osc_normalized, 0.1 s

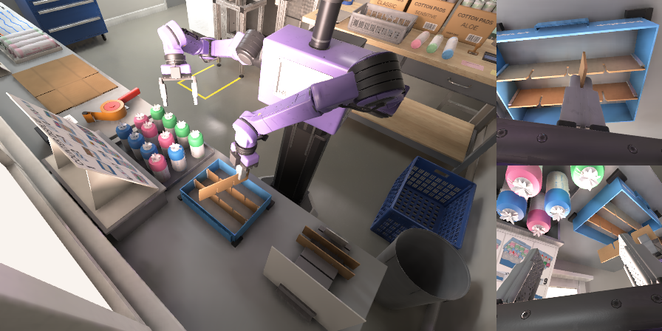R 374 -334 277, 37 37 -85, -71 70 0, 94. L 413 -29 133, 12 -1 -99, 33 94 3, 2. Base. Camera 829 268 808, -53 -35 -77, -59 81 5

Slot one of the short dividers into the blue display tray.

[0.000, 0.000, 0.000, 0.000, 0.000, 0.000, -1.00, -0.024, -0.130, 0.000, -0.004, -0.010, 0.112, 1.00, 0.000, 0.000, 0.000]
